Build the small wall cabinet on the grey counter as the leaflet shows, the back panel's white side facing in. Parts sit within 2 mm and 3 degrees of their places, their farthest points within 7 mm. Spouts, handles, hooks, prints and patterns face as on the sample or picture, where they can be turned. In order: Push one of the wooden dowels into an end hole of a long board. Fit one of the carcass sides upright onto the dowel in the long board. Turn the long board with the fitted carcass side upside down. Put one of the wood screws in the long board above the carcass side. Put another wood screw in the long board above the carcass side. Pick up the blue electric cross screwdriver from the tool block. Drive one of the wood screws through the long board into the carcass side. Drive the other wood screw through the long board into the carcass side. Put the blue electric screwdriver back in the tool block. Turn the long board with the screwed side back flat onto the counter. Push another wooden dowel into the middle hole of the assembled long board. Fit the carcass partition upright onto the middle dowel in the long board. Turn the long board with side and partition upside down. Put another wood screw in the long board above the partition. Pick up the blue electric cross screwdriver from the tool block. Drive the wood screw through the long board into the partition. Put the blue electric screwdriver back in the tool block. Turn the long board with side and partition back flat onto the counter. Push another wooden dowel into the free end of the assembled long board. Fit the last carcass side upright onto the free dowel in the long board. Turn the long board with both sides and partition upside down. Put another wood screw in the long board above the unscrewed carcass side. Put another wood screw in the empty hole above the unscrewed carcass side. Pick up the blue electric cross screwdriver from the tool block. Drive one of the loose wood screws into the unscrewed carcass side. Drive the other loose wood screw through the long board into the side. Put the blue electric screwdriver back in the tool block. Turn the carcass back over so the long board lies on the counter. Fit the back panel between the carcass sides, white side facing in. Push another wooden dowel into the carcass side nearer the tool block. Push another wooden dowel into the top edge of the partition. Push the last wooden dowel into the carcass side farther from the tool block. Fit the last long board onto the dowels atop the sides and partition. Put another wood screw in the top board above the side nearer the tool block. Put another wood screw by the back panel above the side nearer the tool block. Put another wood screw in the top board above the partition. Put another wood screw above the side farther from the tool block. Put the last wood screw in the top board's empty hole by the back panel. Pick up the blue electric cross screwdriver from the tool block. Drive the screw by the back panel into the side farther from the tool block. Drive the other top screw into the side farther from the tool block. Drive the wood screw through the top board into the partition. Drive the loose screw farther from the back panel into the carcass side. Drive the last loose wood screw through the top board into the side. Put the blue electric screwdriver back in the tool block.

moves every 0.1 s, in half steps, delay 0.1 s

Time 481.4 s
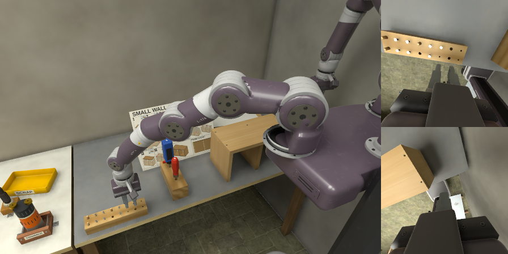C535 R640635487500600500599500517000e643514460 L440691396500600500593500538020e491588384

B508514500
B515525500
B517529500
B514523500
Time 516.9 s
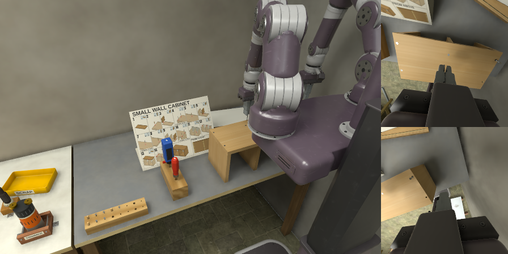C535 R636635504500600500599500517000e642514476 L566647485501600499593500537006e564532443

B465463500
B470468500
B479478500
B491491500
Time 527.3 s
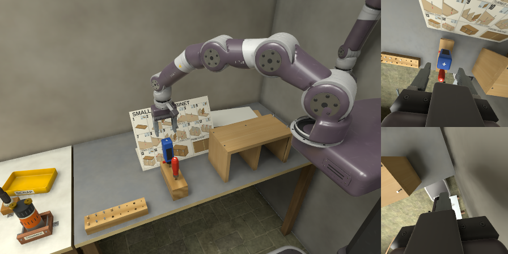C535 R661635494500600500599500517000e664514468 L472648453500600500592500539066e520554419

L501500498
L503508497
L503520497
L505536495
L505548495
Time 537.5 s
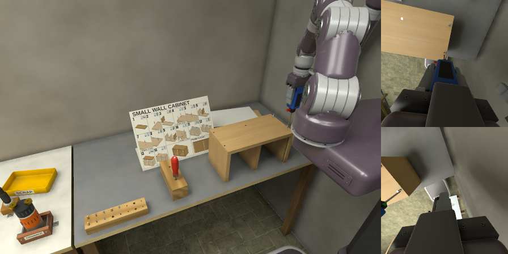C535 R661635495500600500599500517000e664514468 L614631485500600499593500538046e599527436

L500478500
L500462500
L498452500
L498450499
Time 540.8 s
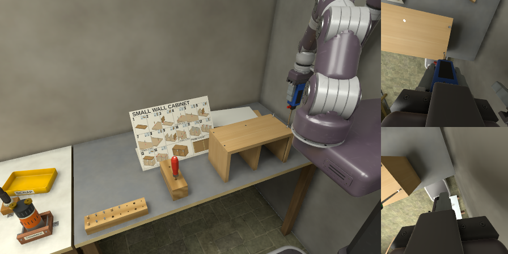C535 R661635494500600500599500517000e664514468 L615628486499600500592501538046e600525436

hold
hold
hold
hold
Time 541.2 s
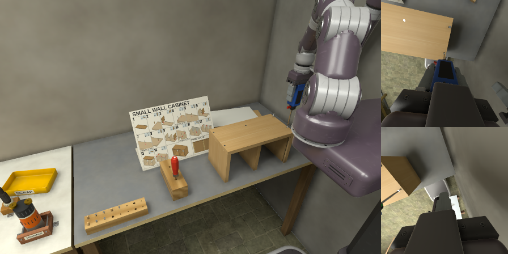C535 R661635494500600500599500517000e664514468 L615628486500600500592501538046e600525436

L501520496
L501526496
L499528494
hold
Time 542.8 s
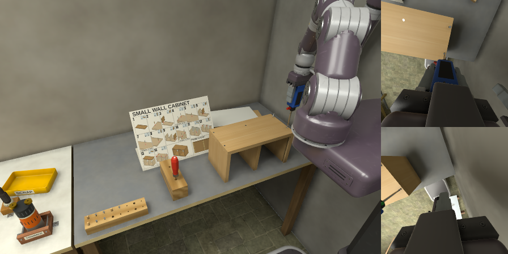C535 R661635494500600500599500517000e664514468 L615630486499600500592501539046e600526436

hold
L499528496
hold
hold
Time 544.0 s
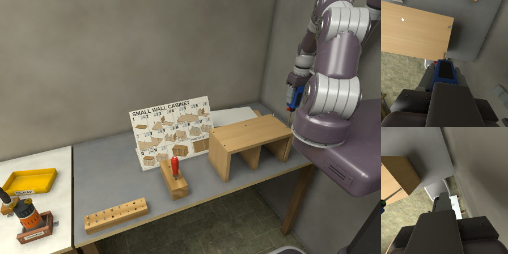C535 R661635494500600500599500517000e664514468 L615631486499600500592501539046e600527437

hold
hold
hold
L499526496
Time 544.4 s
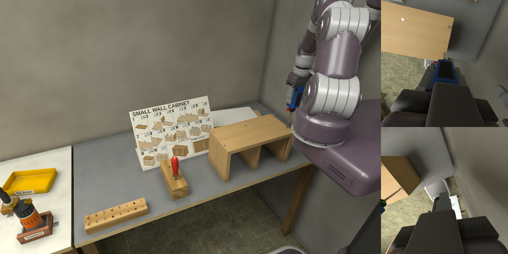C535 R661635494500600500599500517000e664514468 L615631486499600500592501539046e600527437

L499528496
hold
hold
hold
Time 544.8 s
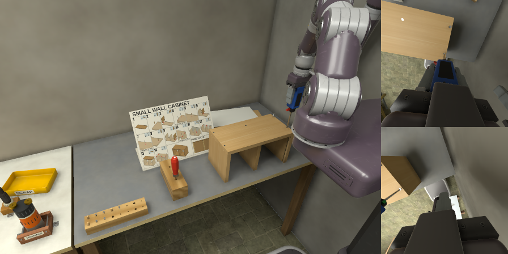C535 R661635494500600500599500517000e664514468 L615631486499600500592501539046e600527437

L499528496
hold
hold
hold
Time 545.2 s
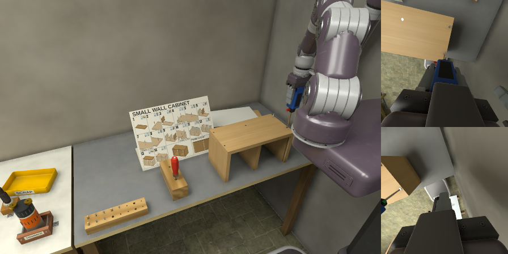C535 R661635494500600500599500517000e664514468 L615632486499600500592501539046e600528437

hold
L499526496
hold
L499526496
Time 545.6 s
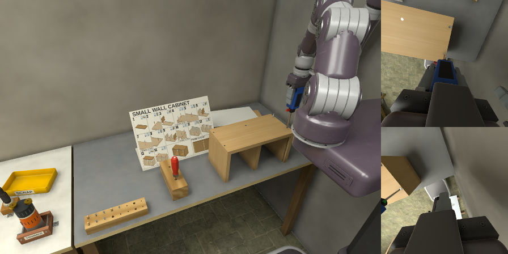C535 R661635494500600500599500517000e664514468 L615632486499600500592501540046e600528437

hold
L499526496
hold
L499526496
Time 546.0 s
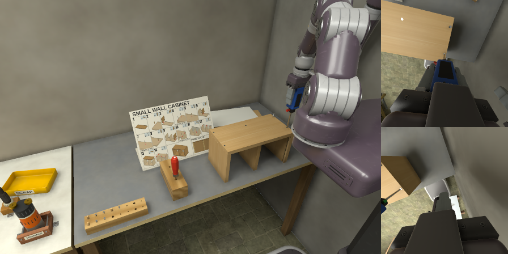C535 R661635494500600500599500517000e664514468 L615632486499600500592501540046e600528437

hold
L501526496
hold
L499526496
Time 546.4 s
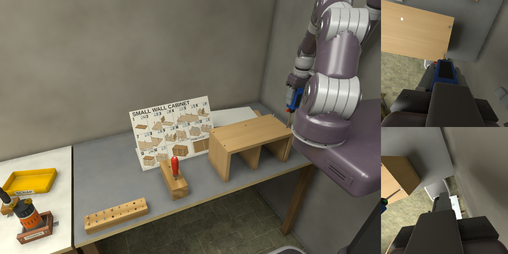C535 R661635494500600500599500517000e664514468 L615632486499600500592501540046e600528437

L499526496
hold
L499526496
hold
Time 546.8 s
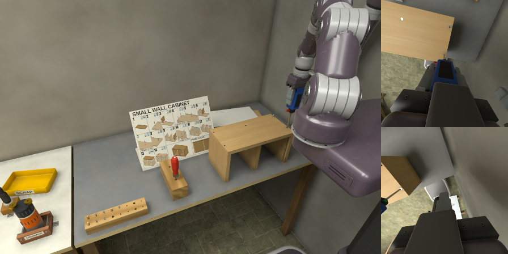C535 R661635494500600500599500517000e664514468 L615633486499600500592501540046e600528437

L499526496
hold
hold
hold
L499528496
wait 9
L499522496
L499512496
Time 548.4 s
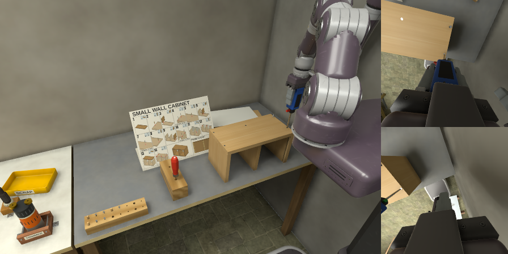C535 R661635494500600500599500517000e664514468 L615633486499600499592501540046e600528437

L499494496
L500472498
L500444500
L498426500
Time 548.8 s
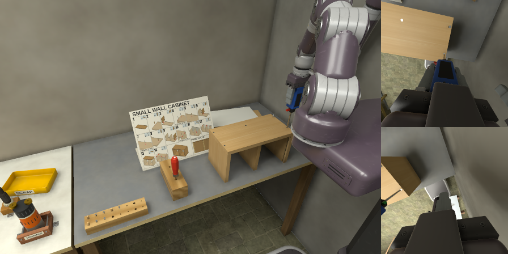C535 R661635495500600500599500517000e664514468 L615631486500600500593500538046e600526436

L497422503
L496426507502500500500
L496442509
L498462507500500498500
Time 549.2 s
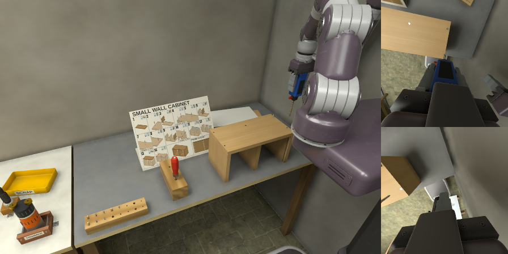C535 R661635494500600500599500517000e664514468 L614615487500600501593499538046e598518432

L499480502
hold
hold
hold
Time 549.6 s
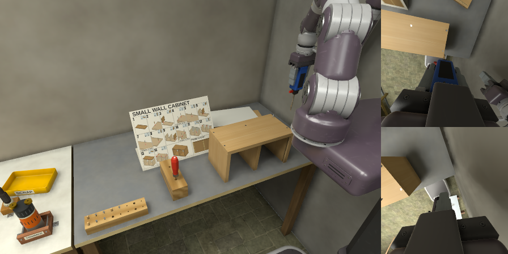C535 R661635495500600500599500517000e664514468 L614610489501600500593499538046e597516431

hold
hold
hold
hold
L499498496 B504500500
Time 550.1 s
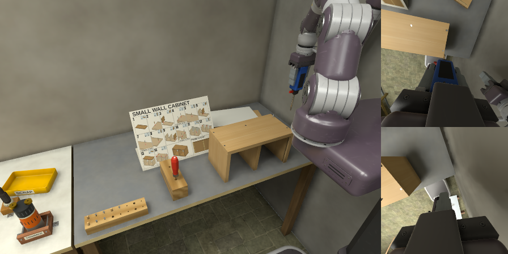C535 R661635495500600500599500517000e664514468 L614610489501600500593499538046e597517431

B515500500
B528500500
B539500500
L491504513 B543501500
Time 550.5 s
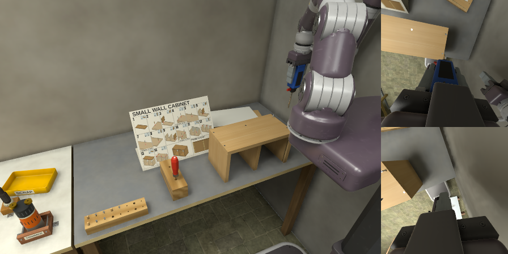C535 R659634501499600501599501517000e662514474 L612610494501600501593499538046e595517437

B540501500
B529500500
B514500500
hold
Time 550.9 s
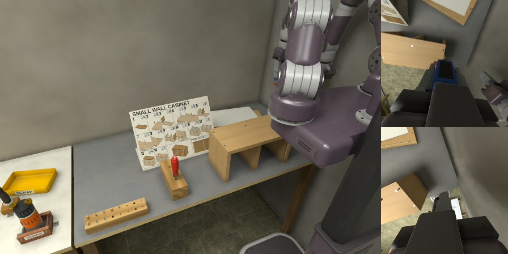C535 R652636518500600499599500517000e656514489 L604611513502600499593499538046e589517452

hold
hold
hold
hold
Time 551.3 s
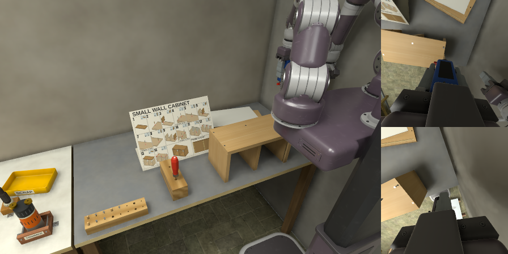C535 R653634515499600500599501517000e656514490 L606610509501600501593499538046e588517452

hold
hold
hold
hold
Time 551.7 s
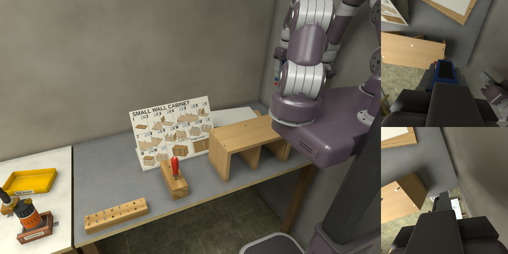C535 R652635517500600500599500517000e655514490 L605611511501600500593499538046e588517452

L499502494
L495512497
L493518498
L495516497
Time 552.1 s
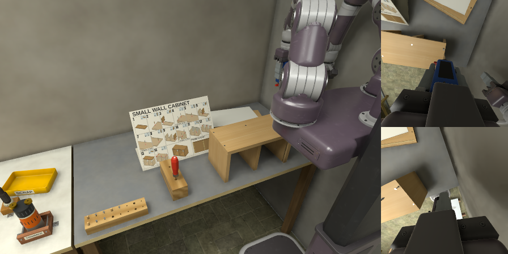C535 R653635516500600500599500517000e655514490 L605613510501600500593499538046e588518453

L497510495
L498506492
hold
L499498496500498500500
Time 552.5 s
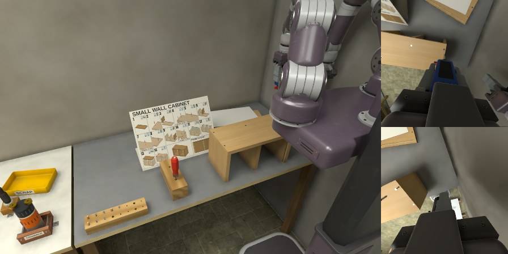C535 R653635516500600500599500517000e655514490 L605615509501600500593499538046e588518453

hold
hold
L497496497
hold
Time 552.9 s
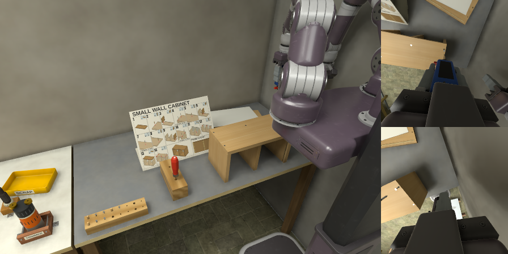C535 R653635516500600500599500517000e655514490 L605615510501600500592499538046e588518454

hold
hold
hold
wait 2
L498496499
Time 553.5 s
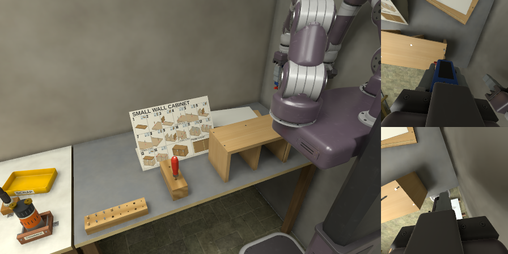C535 R653635516500600500599500517000e655514490 L604615509501600500592499538046e588518453

hold
L499496496
hold
hold
L499506496
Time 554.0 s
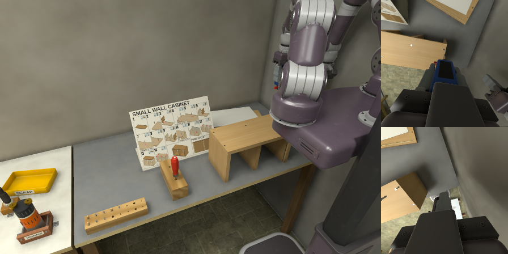C535 R653635516500600500599500517000e655514490 L604615509501600500592499538046e588518453

L499516496
L499522496
L500524498
L501526498
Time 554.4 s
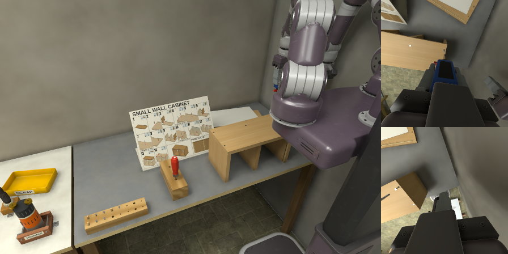C535 R653635516500600500599500517000e655514490 L604619509501600500592499538046e589520455

L501524496
L499522496
L499520496
L499518496
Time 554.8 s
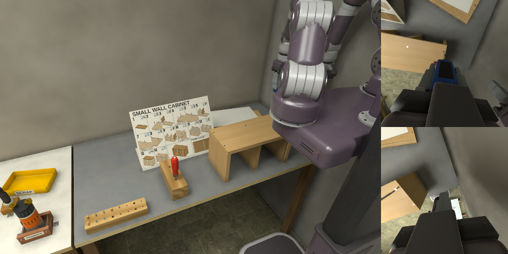C535 R653635516500600500599500517000e655514490 L605625509501600500592499538046e589523457

L499514496
L499514496
L497520497
L497522495
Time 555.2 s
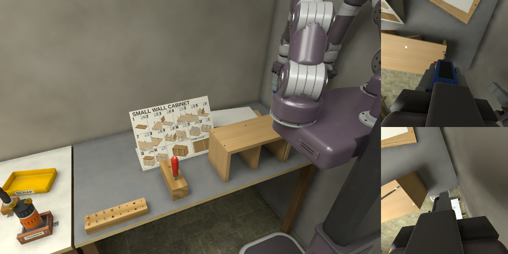C535 R653635516500600500599500517000e655514490 L605627510501600501592499539046e590525458

hold
L496524493
L497524495
hold
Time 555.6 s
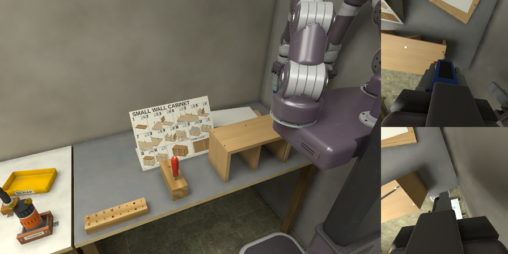C535 R653635516500600500599500517000e655514490 L605627510502600501592498539046e589525458

L497526495
hold
L498500500
hold
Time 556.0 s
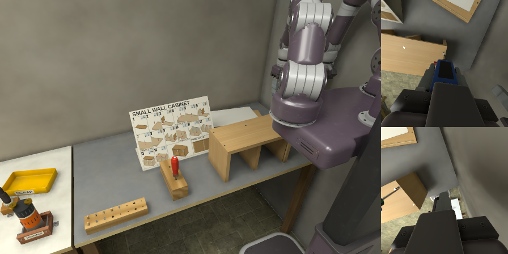C535 R653635517500600500599500517000e655514490 L605631510502600500592499539046e590527459

hold
hold
hold
hold
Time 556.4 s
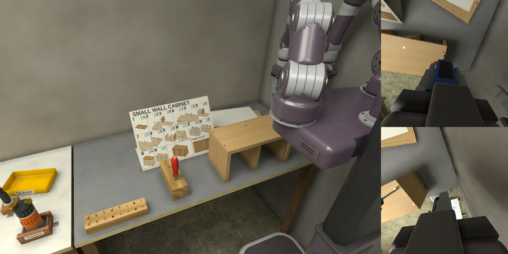C535 R653635516500600500599500517000e655514490 L605631509502600500592498539046e590527459

hold
hold
L499482496
L497466497
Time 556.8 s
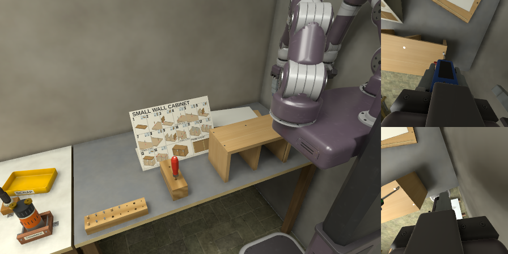C535 R653635516500600500599500517000e655514490 L605630509502600500592499539046e590526458

L497454497
L497450497
L499458496
L500468498
